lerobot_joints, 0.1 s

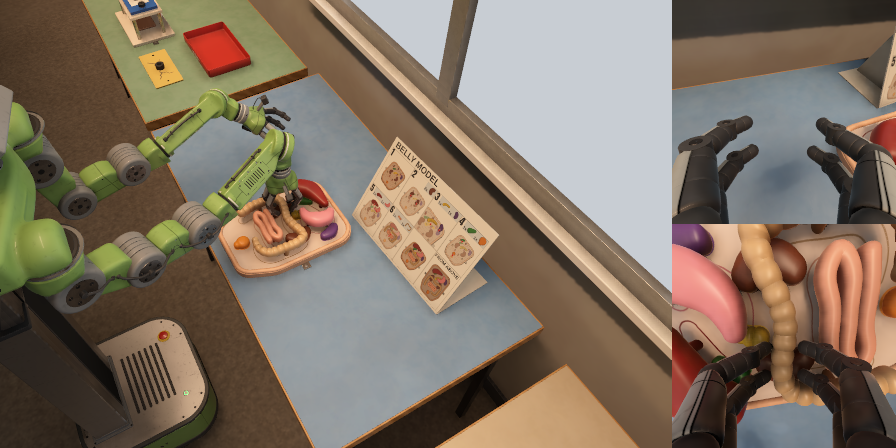R joints -19 57 9 41 56 -142 -98, 651 5 63, -4 -1 -100, -99 13 4, 28, tips 18 -21 147, 18 23 146, -18 23 146, -18 -23 146. L joints 11 12 69 28 47 -71 78, 775 229 138, 77 -26 -59, -31 -95 1, 70, tips 18 43 147, 18 -43 147, -18 -38 147, -18 36 147. Torso joints 596. Base. Camera 290 -974 1316, 30 53 -79, 87 -49 0
{"right_j1.pos": -19.4, "right_j2.pos": 57.4, "right_j3.pos": 9.3, "right_j4.pos": 41.1, "right_j5.pos": 55.6, "right_j6.pos": -141.7, "right_j7.pos": -97.8, "right_grip.pos": 23, "right_thumb_x.pos": 18.1, "right_thumb_y.pos": -21.0, "right_thumb_z.pos": 146.7, "right_index_x.pos": 18.4, "right_index_y.pos": 23.4, "right_index_z.pos": 146.2, "right_middle_x.pos": -18.4, "right_middle_y.pos": 23.0, "right_middle_z.pos": 146.5, "right_ring_x.pos": -18.4, "right_ring_y.pos": -23.2, "right_ring_z.pos": 146.4, "left_j1.pos": 10.7, "left_j2.pos": 11.9, "left_j3.pos": 68.8, "left_j4.pos": 27.8, "left_j5.pos": 46.6, "left_j6.pos": -71.4, "left_j7.pos": 78.2, "left_grip.pos": 55, "left_thumb_x.pos": 18.4, "left_thumb_y.pos": 43.0, "left_thumb_z.pos": 146.8, "left_index_x.pos": 18.4, "left_index_y.pos": -43.0, "left_index_z.pos": 147.1, "left_middle_x.pos": -18.4, "left_middle_y.pos": -38.0, "left_middle_z.pos": 146.9, "left_ring_x.pos": -18.4, "left_ring_y.pos": 36.1, "left_ring_z.pos": 146.6, "t1.pos": 595.9, "forward.pos": 0.0, "left.pos": 0.0, "turn_left.pos": 0.0}

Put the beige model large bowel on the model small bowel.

{"right_j1.pos": -19.2, "right_j2.pos": 57.3, "right_j3.pos": 14.2, "right_j4.pos": 39.0, "right_j5.pos": 60.4, "right_j6.pos": -147.7, "right_j7.pos": -93.2, "right_grip.pos": 37, "right_thumb_x.pos": 18.1, "right_thumb_y.pos": -34.0, "right_thumb_z.pos": 146.7, "right_index_x.pos": 18.4, "right_index_y.pos": 33.4, "right_index_z.pos": 146.2, "right_middle_x.pos": -18.4, "right_middle_y.pos": 33.0, "right_middle_z.pos": 146.5, "right_ring_x.pos": -18.4, "right_ring_y.pos": -33.2, "right_ring_z.pos": 146.4, "left_j1.pos": 10.7, "left_j2.pos": 11.8, "left_j3.pos": 68.9, "left_j4.pos": 27.8, "left_j5.pos": 46.6, "left_j6.pos": -71.5, "left_j7.pos": 78.2, "left_grip.pos": 55, "left_thumb_x.pos": 18.4, "left_thumb_y.pos": 43.1, "left_thumb_z.pos": 146.8, "left_index_x.pos": 18.4, "left_index_y.pos": -43.2, "left_index_z.pos": 147.1, "left_middle_x.pos": -18.4, "left_middle_y.pos": -38.6, "left_middle_z.pos": 147.0, "left_ring_x.pos": -18.4, "left_ring_y.pos": 36.0, "left_ring_z.pos": 146.6, "t1.pos": 595.9, "forward.pos": 0.2, "left.pos": -0.2, "turn_left.pos": 0.0}
